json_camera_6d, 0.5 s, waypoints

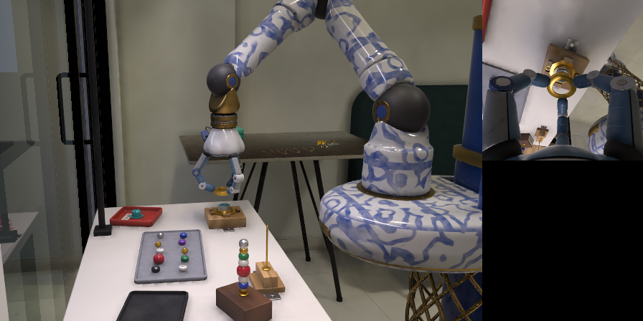R -38 70 1096, 0 98 22, 100 0 2, 39, tips 0 -29 133, 23 13 132, -23 13 132. Base. Camera 385, 0 -98 -22
{"arm": {"position": [-0.038, 0.070, 1.096], "rotation": [-0.025, -0.222, 0.975, 1.000, -0.005, 0.024], "gripper": 0.039, "thumb": [0.000, -0.029, 0.133], "index": [0.023, 0.013, 0.132], "middle": [-0.023, 0.013, 0.132]}, "base": [0.000, 0.000, 0.000]}

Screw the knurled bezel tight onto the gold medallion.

{"arm": {"position": [-0.037, 0.096, 1.099], "rotation": [-0.023, -0.223, 0.975, 1.000, -0.004, 0.023], "gripper": 0.024, "thumb": [0.000, -0.021, 0.129], "index": [0.012, 0.006, 0.126], "middle": [-0.012, 0.007, 0.127]}, "base": [0.000, 0.000, 0.000]}
